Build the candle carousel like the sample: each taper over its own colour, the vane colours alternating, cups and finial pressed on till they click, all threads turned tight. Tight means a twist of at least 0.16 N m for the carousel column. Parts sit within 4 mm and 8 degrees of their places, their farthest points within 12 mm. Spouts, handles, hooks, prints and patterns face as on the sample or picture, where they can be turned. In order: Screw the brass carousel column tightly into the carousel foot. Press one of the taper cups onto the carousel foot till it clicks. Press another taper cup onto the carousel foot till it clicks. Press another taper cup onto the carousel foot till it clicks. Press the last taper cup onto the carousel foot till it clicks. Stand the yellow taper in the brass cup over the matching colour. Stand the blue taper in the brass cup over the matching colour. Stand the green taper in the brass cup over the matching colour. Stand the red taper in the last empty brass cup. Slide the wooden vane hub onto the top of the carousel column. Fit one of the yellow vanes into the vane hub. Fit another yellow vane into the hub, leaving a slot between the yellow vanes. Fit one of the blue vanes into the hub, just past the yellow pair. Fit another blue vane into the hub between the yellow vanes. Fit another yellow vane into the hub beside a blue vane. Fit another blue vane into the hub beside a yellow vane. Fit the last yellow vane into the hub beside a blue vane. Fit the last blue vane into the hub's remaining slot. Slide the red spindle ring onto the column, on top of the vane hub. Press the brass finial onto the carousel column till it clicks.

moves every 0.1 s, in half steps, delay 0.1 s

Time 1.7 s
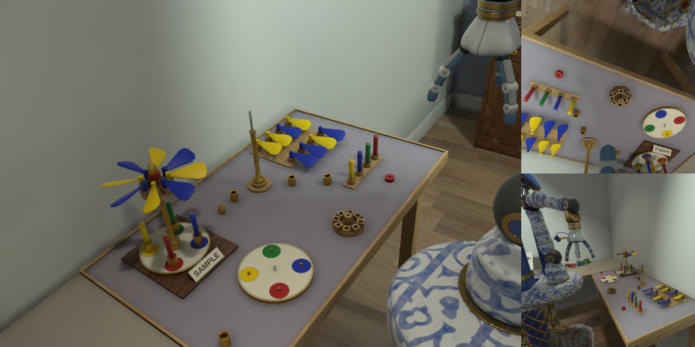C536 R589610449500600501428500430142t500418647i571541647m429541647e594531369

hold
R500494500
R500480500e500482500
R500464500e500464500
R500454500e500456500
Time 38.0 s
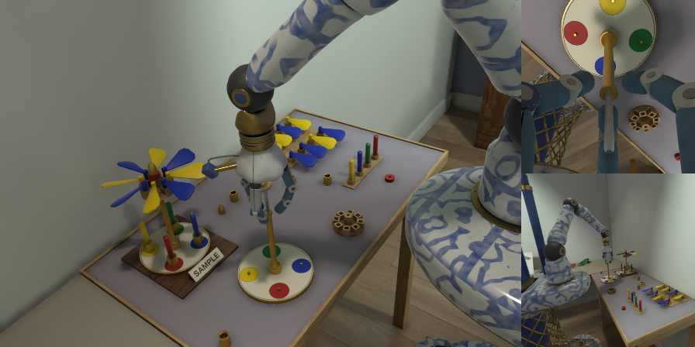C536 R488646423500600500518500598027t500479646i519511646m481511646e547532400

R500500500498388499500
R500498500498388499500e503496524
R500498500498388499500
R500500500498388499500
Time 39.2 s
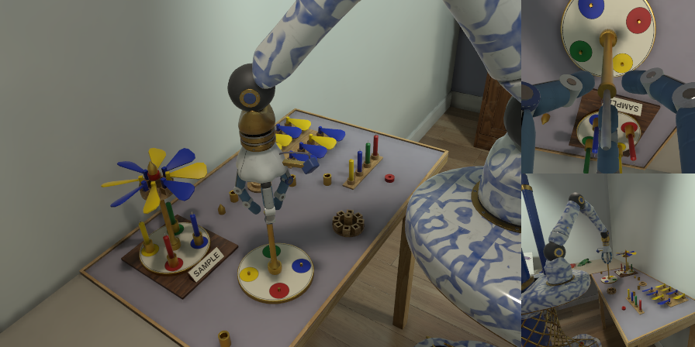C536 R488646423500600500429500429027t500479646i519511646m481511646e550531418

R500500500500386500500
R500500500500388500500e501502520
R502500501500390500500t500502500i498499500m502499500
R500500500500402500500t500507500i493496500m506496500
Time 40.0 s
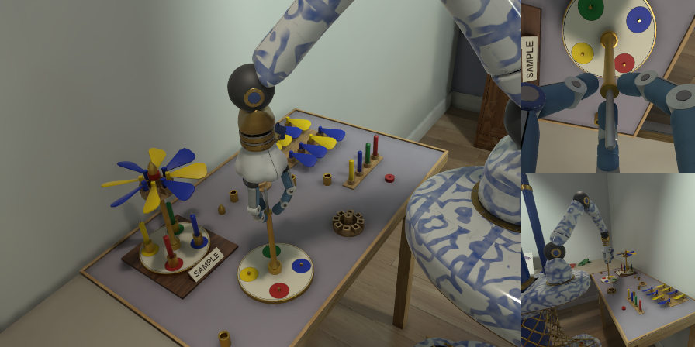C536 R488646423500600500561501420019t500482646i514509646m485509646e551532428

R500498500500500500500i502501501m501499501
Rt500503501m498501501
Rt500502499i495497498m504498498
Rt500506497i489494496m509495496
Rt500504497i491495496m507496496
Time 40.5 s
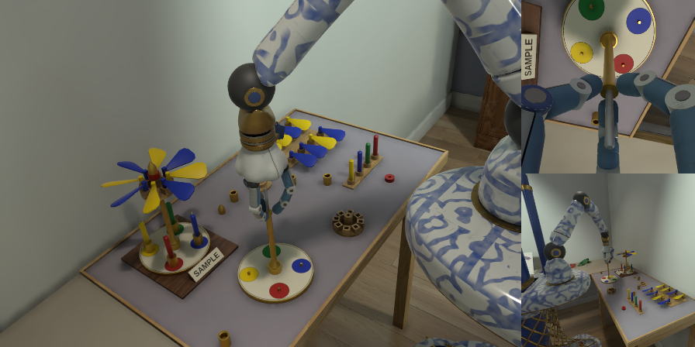C536 R488646423500600500562501421014t500486647i514508646m487508646e551532428

R501500498t500505497i492495496m507496496
R500502500t500506497i490495495m508495496
Rt500507497i490494495m509495496
hold
Rt500508496i488493493m511494494
Rt500509496i486493492m512493493
R500502500500520500500t500509495i485492491m513493492
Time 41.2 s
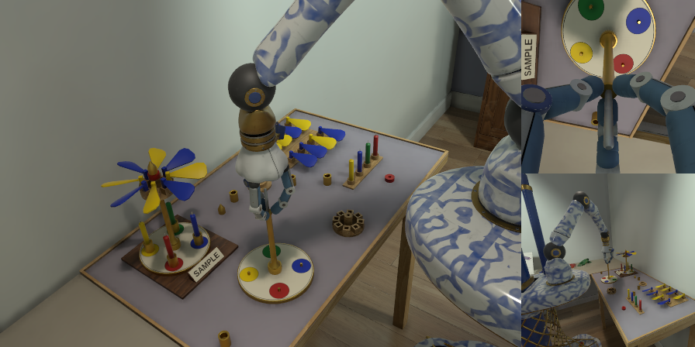C536 R488646423500600500561501421010t500487645i512506646m489506646e551532428

R500502500500552500500
R500502500500582500500
R500502500500602500500t500504498i490496495m506495496
R500502500500612500500t500502499i493498497m503496498
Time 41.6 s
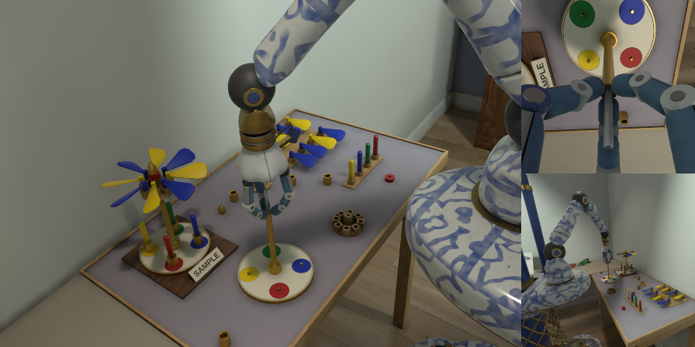C536 R488646423500600500522500402009t500488645i512505646m490507645e551531426

R500502500500614500500
R500502500500614500500
R500502500500614500500
R500502500500614500500
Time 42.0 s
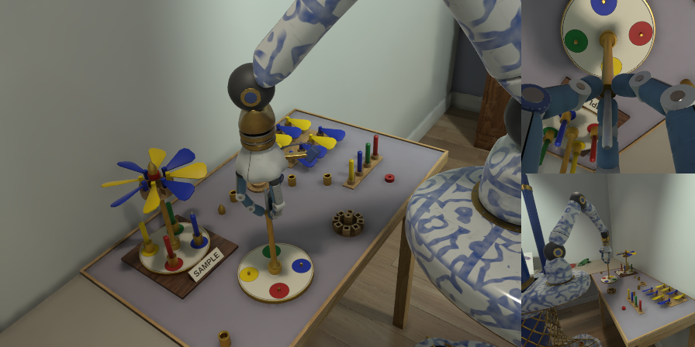C536 R488646423500600500441500419010t500486645i512505646m489506645e550531420

R500502500502614501500e494500465
R500502500502614501500
R500502500500614500500
R500502500500616500500i493499497
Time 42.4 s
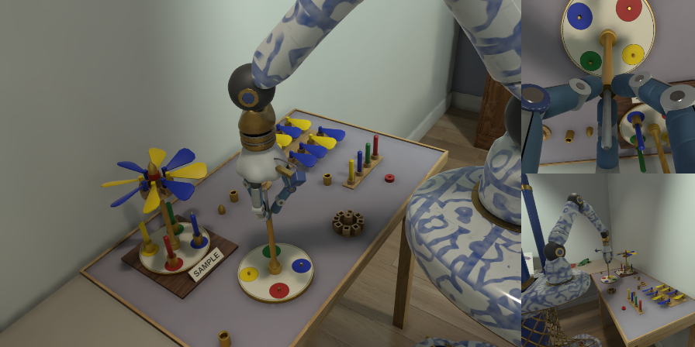C536 R488646423500600500401500489010t500486645i512505646m488506645e549530414

R500502500500614500500
R500502500500614500500
R500502500500616500500t500503499i493499497m504496498
R500502500500616500500
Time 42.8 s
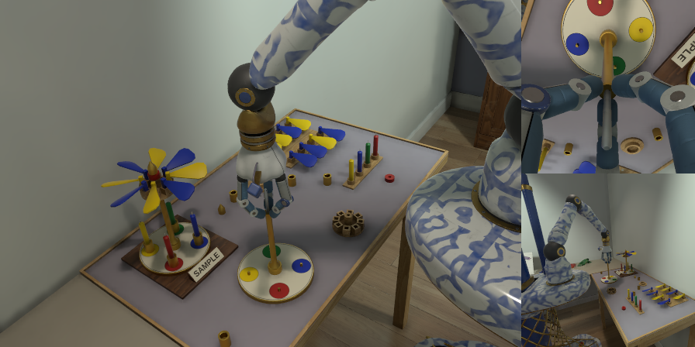C536 R488646423500600500426500568011t500486645i512506646m488506645e549531409

R501502498500612500500m504495498e496508463
R500502500501614498500
R500502500503614499500
R500502500502616501500
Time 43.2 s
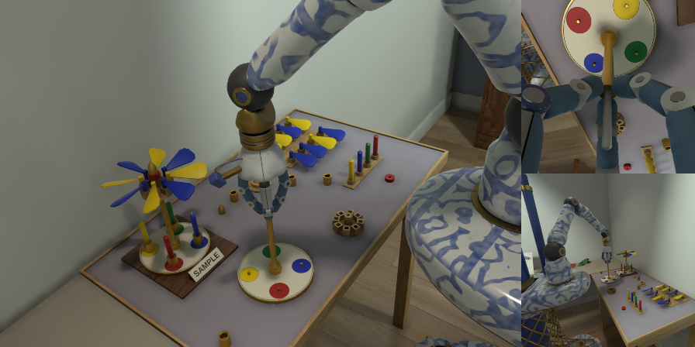C536 R488646423500600500502500600011t500487645i511506646m488506646e548532402

R501502498500614500500
R501502498500614500500
R500502500501614498500
R500502500501616498500
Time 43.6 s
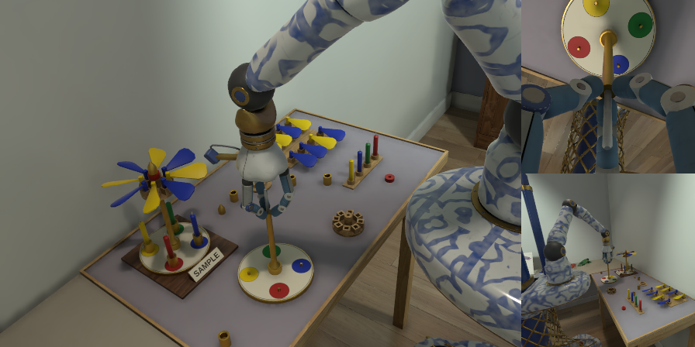C536 R488646423500600500576500565010t500487645i511506646m488506646e547534395

R499502497500614500500
R501502498502608501500e492518458
R500502500503596499500
R498504499501570498500i494497497m505496497
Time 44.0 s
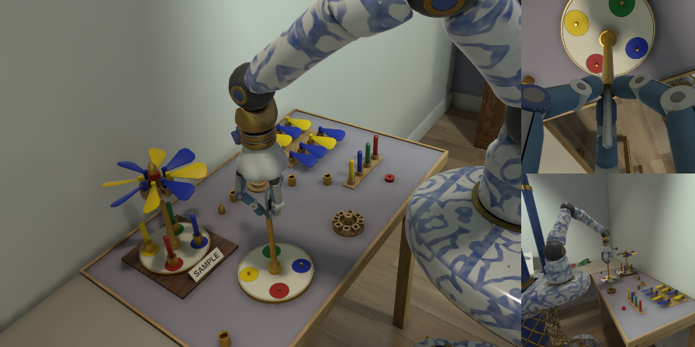C536 R488646423500600500600500490009t500487645i511506645m488505646e545537388

R500504500500534500500
hold
Ri495497498m504497498
hold
Rt500501500i497499499m502498499
Rt500499500i499500500m500499500
Ri501501500m499500500
Rt500498500i501501500m498501500
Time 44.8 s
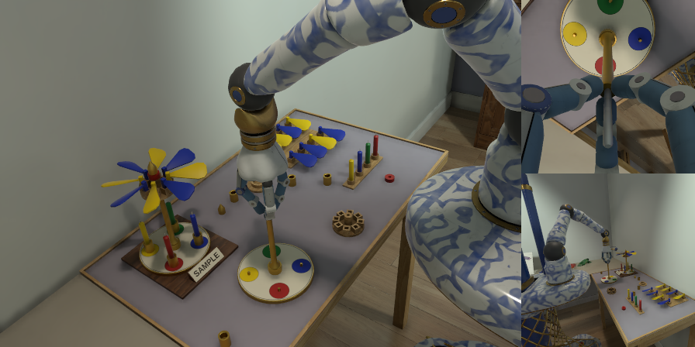C536 R488646423500600500595500468011t500486646i512506646m488505646e545539384

Rt500498500i502501500
hold
Ri501501500m499501500
R500500500
R499502502499484497500t500495500i505503500m495503500
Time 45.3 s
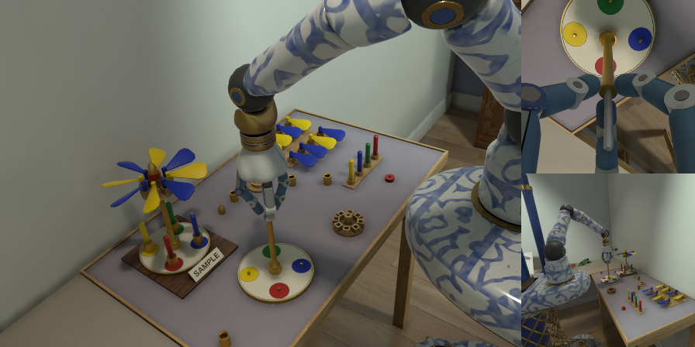C536 R488646423500600500595500468015t500484646i514507646m486506646e544539384

R497508501497458493500t500491500i510506500m492506500
R496512502498432489500t500492501i508505501m492506501
R497512501502412487500t500494501
R497512498503402485500
